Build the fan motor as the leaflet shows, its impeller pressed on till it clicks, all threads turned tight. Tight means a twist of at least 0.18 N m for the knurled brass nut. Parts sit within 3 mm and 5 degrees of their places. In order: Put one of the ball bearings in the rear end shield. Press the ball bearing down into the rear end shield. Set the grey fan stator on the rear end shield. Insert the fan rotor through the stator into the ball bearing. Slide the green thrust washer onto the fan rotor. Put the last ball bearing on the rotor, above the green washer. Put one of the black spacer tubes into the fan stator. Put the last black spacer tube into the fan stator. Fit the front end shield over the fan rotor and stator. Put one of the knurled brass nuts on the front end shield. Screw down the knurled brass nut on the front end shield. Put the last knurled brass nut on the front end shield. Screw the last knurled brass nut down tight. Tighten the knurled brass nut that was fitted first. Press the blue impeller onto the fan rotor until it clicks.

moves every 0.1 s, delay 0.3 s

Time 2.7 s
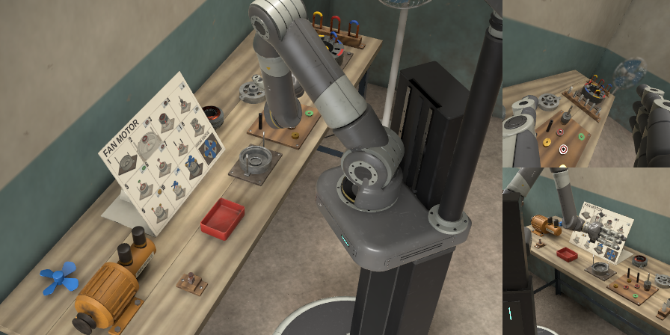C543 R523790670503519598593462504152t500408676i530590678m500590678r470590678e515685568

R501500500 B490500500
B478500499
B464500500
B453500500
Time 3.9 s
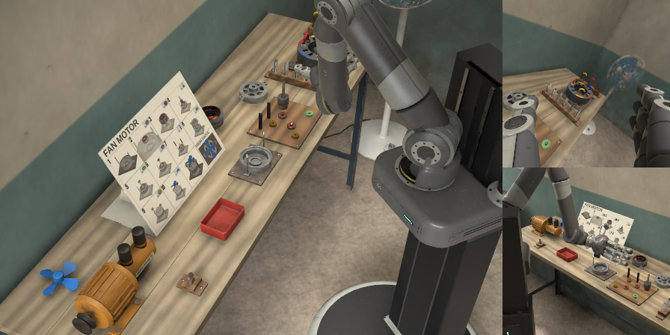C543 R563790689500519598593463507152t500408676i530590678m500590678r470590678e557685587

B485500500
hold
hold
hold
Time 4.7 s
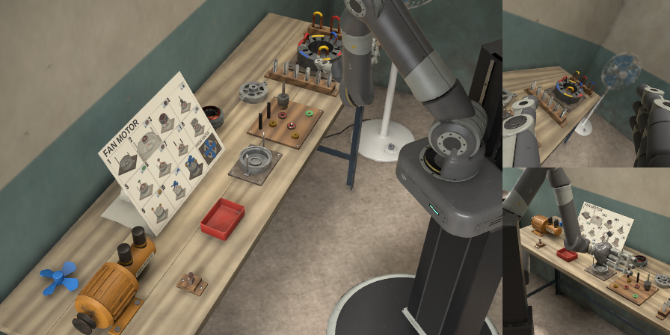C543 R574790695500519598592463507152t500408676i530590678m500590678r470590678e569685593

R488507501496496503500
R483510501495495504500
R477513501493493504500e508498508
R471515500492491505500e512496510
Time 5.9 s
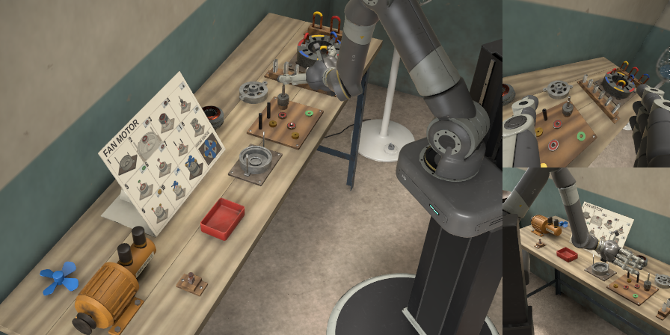C543 R541805692465544583588486545152t500408676i530590678m500590678r470590678e578682601

R473500490492488501500e516496507
R477498491494489501500e515496506
R481497492495490500500e513497505
R485497494496492500500e511497504
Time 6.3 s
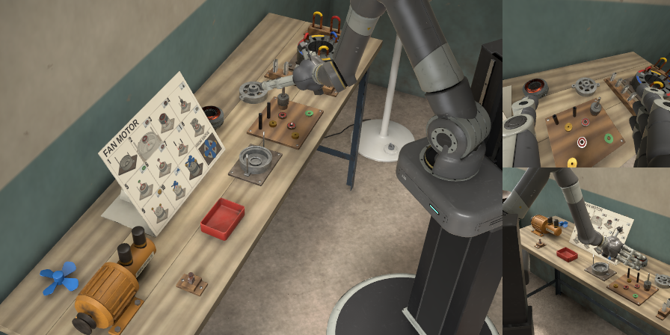C543 R527806687450553569579496561152t500408676i530590678m500590678r470590678e584680604

R489497495497494499500e509497504
R493497497498496499500e507498503
R495498498499497500500e505499502
Re503500501
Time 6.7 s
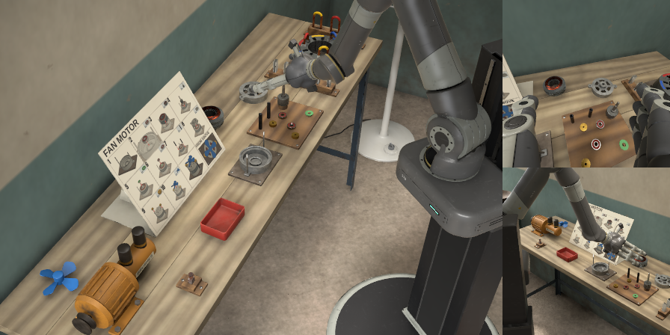C543 R520805684443557559571499570152t500408676i530590678m500590678r470590678e589679606

hold
hold
Ri500501500r500501500
Ri500507497r500507497
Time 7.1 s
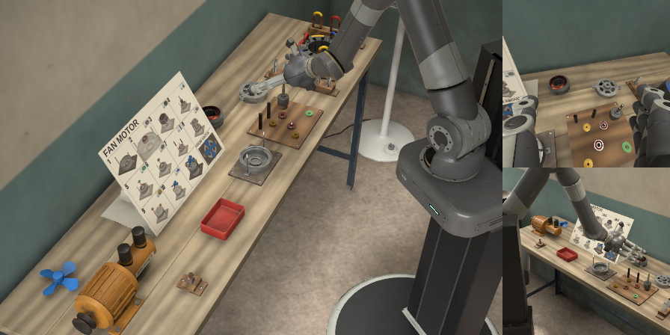C543 R519805683441557557570500572152t500408676i530590678m500590678r470590678e590679606

Ri500517491r500517491
Ri500524487r500524487
Ri500522487r500522487
Ri500517488r500517488
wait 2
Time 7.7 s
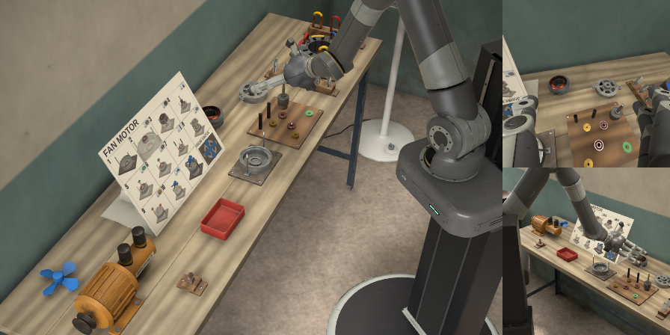C543 R519805683441557557570500572152t500407676i530614666m500590678r470614666e590679606

Ri500505496r500505496
R500498500
R500492500i500505496r500505496
R501490500498500498500i500503497r500503497
R504500500494500495500
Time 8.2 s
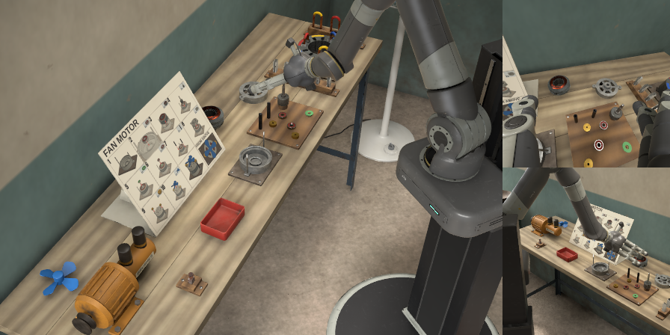C543 R519805683441557557569500572152t500407676i530622660m500590678r470622660e590679606

R506511502491500492500t500505500m500495500
R508521504489500489500t500512500m500488500
R509526503488500487500
R509527503488501487500t500510499m500489499
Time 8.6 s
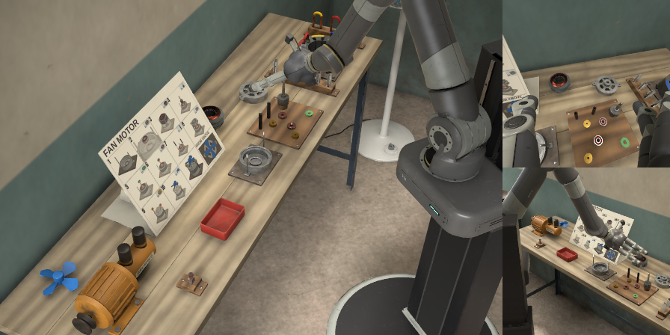C543 R520805683445565552570501572152t500408676i530622660m500589678r470622660e593677605

R509527503488501487500t500508499m500489499
R509527503487500487500t500507500m500489500
R509528503487500488500t500507500m500488500
R509528503487501488500t500507500m500487500
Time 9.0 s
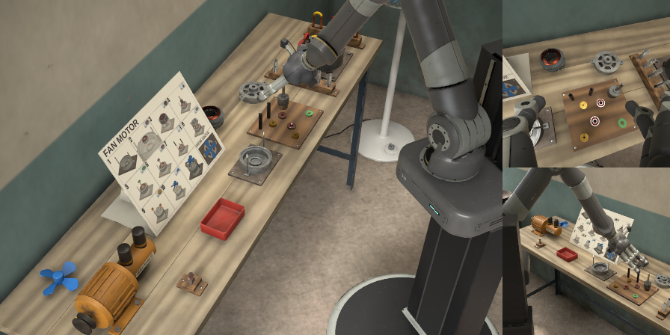C543 R525817684460583540570500571129t500422676i530622660m500574678r470622660e593682613

R508528503487501487500t500507500m500488500
R508528503487501487500t500508500m500488500
R508529503488500488500t500508499m500488500
R508528503489500488500t500509500m500488496e489532522
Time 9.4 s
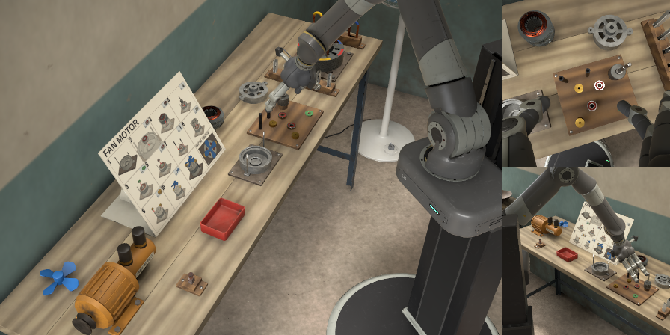C543 R529830685477595522571501570106t500430676i530622660m500559678r470622660e593691625

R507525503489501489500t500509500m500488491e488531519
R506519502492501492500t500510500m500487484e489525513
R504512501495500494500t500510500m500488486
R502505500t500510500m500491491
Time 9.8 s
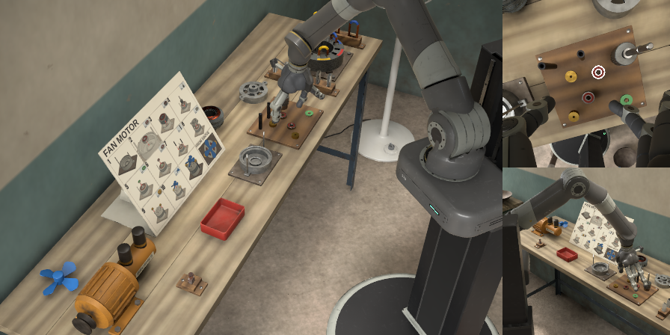C543 R533842687495600505572500570082t500438676i530622660m500544674r470622660e588705634

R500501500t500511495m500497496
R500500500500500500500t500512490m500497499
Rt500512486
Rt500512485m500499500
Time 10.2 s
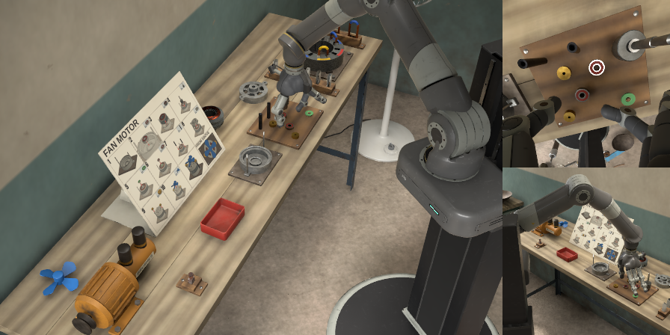C543 R534845687500600500572500570061t500448676i530622660m500532661r470622660e586709636

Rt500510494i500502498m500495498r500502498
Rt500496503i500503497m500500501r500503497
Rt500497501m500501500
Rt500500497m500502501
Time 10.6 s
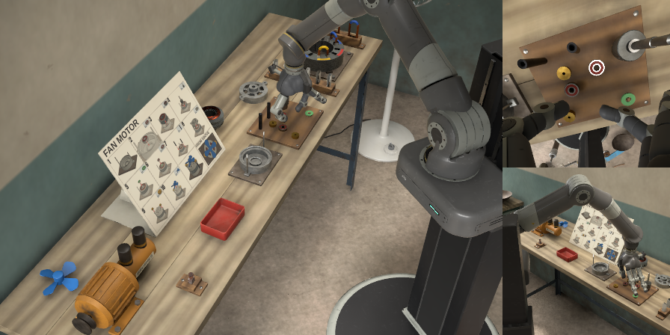C543 R534845687500600500572500570043t500464661i530622660m500530660r470622660e586709636

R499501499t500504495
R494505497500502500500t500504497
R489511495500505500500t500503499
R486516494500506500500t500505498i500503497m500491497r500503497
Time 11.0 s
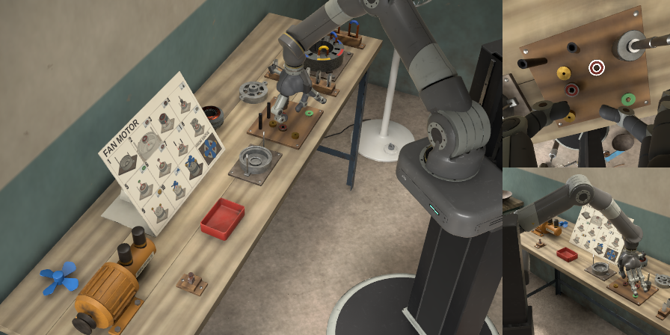C543 R534845687500600500572500570042t500464659i530621661m500530660r470621661e586710636

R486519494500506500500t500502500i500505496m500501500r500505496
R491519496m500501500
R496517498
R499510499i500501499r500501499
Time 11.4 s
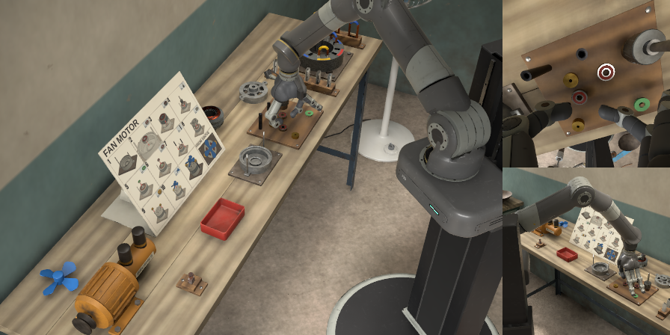C543 R528852684500600500577500564034t500468657i530621661m500526659r470621661e581715636

R500502500
R500499500500501500500
hold
hold
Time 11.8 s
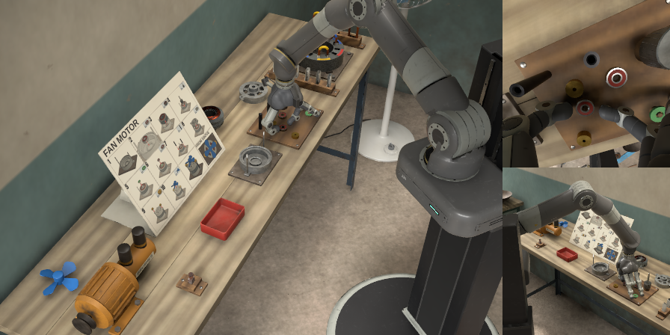C543 R527857684500600500578500563038t500468658i530625657m500529660r470625657e579718637

Rt500505500m500496501
Rt500506500
Rm500495500
Rt500504500m500495500
Rm500495500
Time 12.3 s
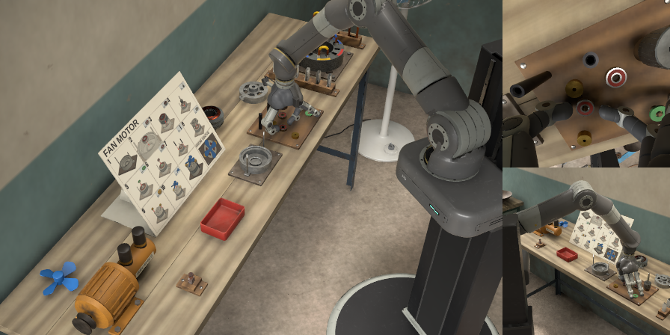C543 R527856684500600500578500562035t500470658i530625657m500528660r470625657e578718637

Rt500502500m500495500
Rt500503500m500495500
Rt500500499m500495500
Rt500501498i500499501m500496498r500499501
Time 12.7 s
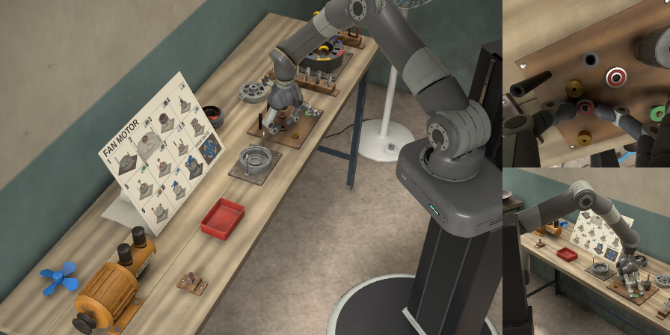C543 R527856684500600500578500562025t500474658i530625657m500522660r470625657e578718637

Rt500502498i500496504m500495497r500496504
Rt500504498i500495505m500495497r500495505
hold
Rt500505499i500496503m500494498r500496503
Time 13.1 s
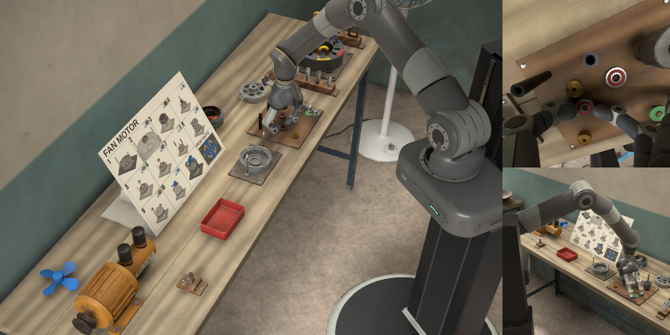C543 R527856684500600500578500562022t500474658i530624657m500519660r470624657e579718637

Rt500505498i500496503r500496503
Rt500506498i500494504m500493497r500494504
R501499500i500492505m500491496r500492505
R501491500t500507497i500492505r500492505
R500480499i500492505m500490495r500492505
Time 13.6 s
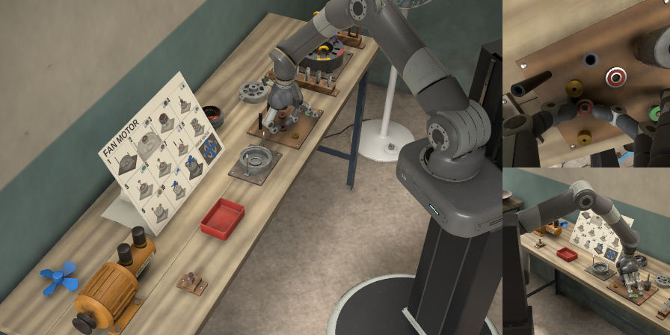C543 R527856684500600500578500562022t500475658i530616664m500519660r470616664e579718637

R497467496500501500500t500508497i500492505m500489495r500492505e507478492
R494460490500503500500t500508496i500492505m500488494r500492505e507473487
R488460479500506500500i500492505m500487494r500492505e501471480
R482465467500509500500i500492504r500492504e495472475
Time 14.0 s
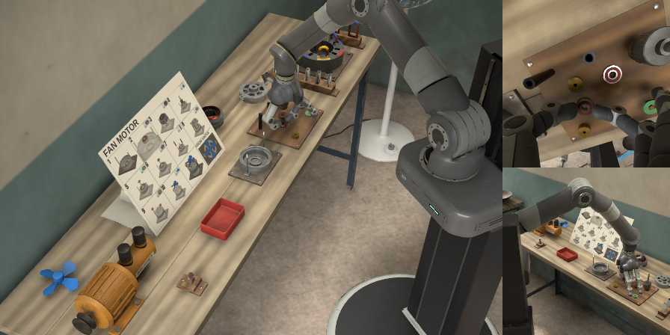C543 R527848683500600500579500562021t500475658i530606670m500520660r470606670e580712634

R477474459500512500500
R475483455499514499500
R474488453499514499500i500498501r500498501
R474491453500514500500
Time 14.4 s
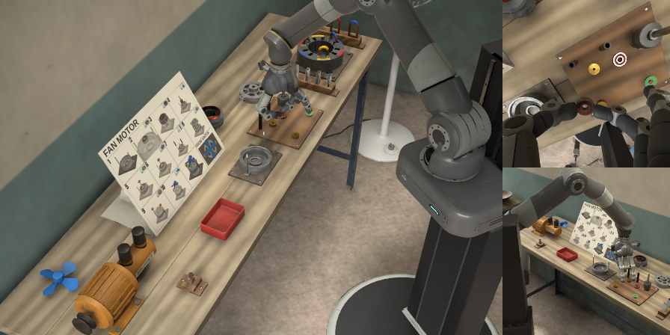C543 R521834673499600501585500553021t500475658i530598675m500519660r470598675e580702627

R476501455500514500500e483495478
R479512460500512500500e482503485
R485526473499508500500
R492534485499504500500
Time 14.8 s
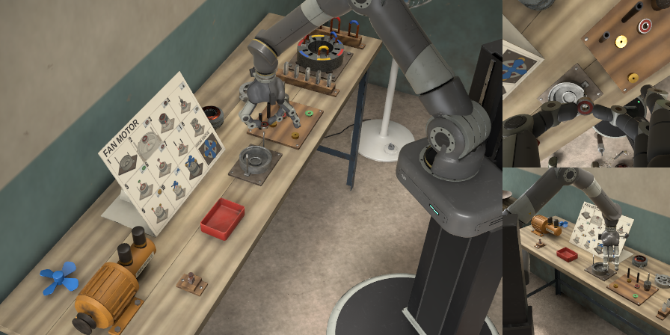C543 R510829652500600500594500533021t500475658i530596676m500519660r470596676e573695614

R497532495
R499524499
R500512500
R501504500
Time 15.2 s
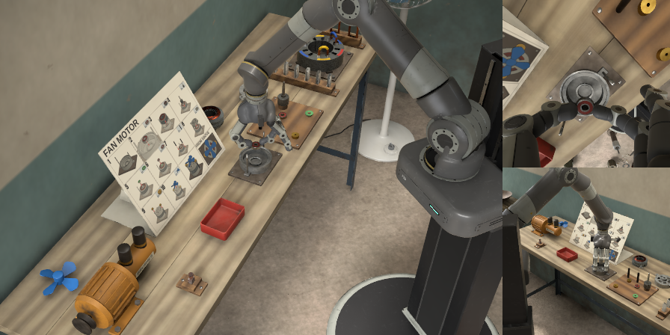C543 R504841642500600499597500523021t500475658i530595676m500519660r470595676e565699611

hold
hold
R500505500
R500511500
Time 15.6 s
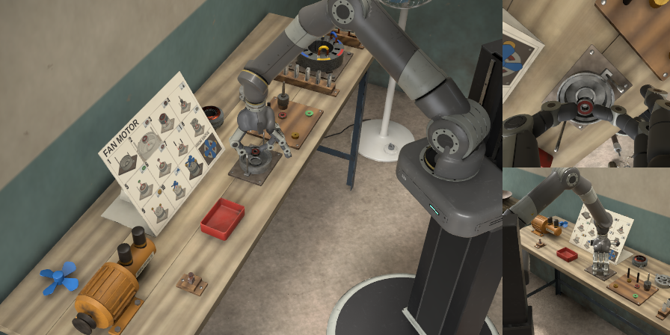C543 R504846642500600499597500523021t500475658i530595676m500519660r470595676e562703612

R500514500
R501512500
R501507500
hold
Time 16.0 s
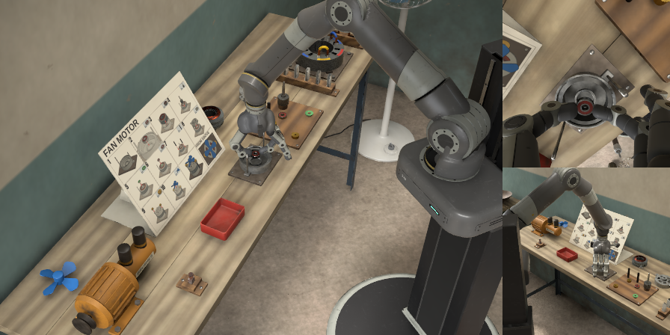C543 R504849642500600500597500523021t500475658i530595676m500519660r470595676e562705612

R500500500501501500500
hold
R500500499500500500500
hold
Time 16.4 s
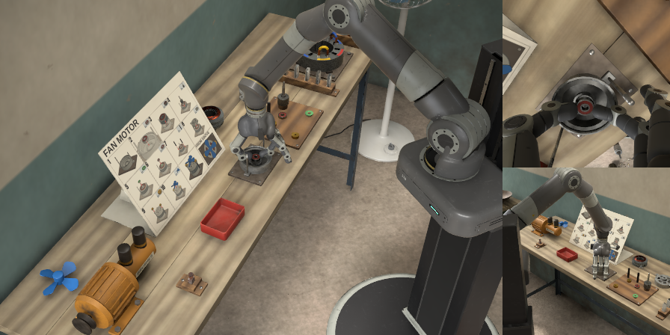C543 R504852642500600500597500523021t500475658i530595676m500519660r470595676e560707613

Rt500506497i500499500m500490495
Rt500502499i500499500m500497499
Rt500499500i500501500m500501500
R500499500t500498500i500501500m500502500
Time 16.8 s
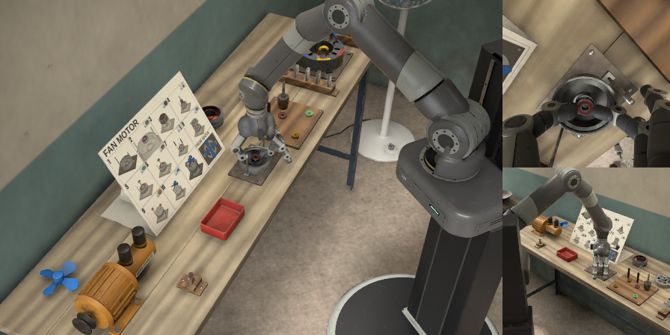C543 R504852642500600500597500523021t500475658i530595676m500519660r470595676e560707613

Rt500496500m500504500
Rt500493500i500509495m500508500r500510495
Rt500495500i500517490r500517491
Rt500497500i500523486r500523486
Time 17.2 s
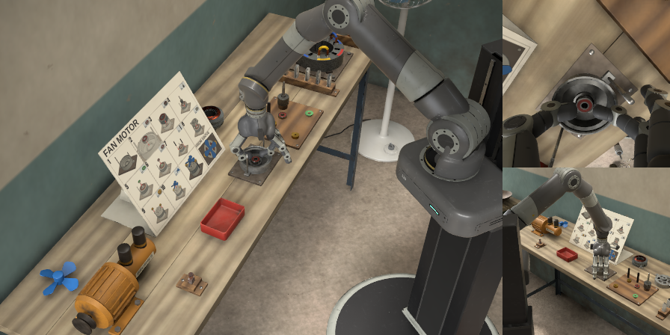C543 R504852642500600500597500523024t500474658i530596676m500521660r470595676e560707613

Ri500518488r500516489
Ri500513490r500510492
Rt500501500r500507493
Rt500501500r500506495
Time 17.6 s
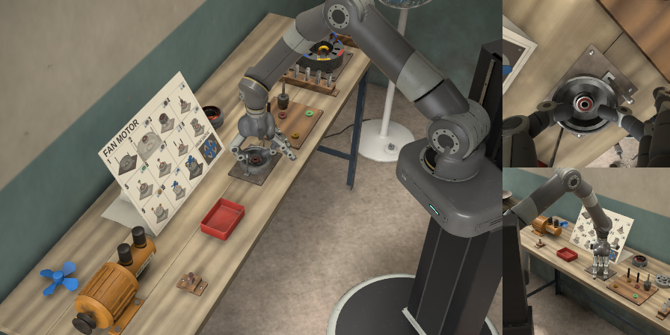C543 R504852642500600500597500523035t500469658i530618663m500528660r470616664e560707613

Ri500505496
R500499500
R500497500t500496500i500505496m500504500
R500490500t500493500i500502498m500507500
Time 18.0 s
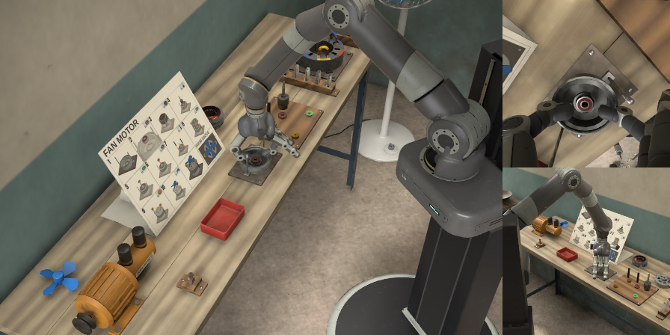C543 R504852642500600500597500523035t500470658i530620661m500528660r470624658e560707613

R502483500t500496500m500504500e508489500
R509482502t500494504i500501499m500510508r500500499
R516487504t500492512m500510513
R521492505t500490513i500503497m500509512r500501499
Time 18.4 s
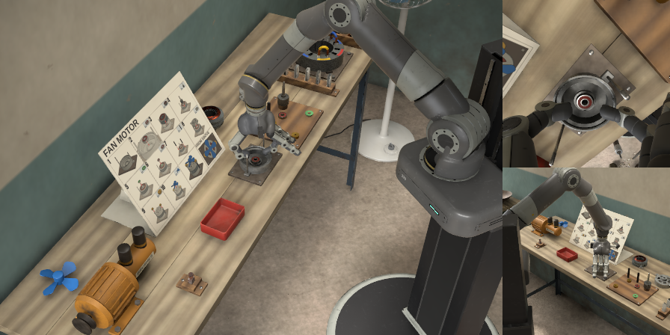C543 R504849642500600500597500523043t500466658i530624658m500532661r470624657e561706612

R522498505m500504506
R517505504
R509510502t500498501i500503497
R503507501
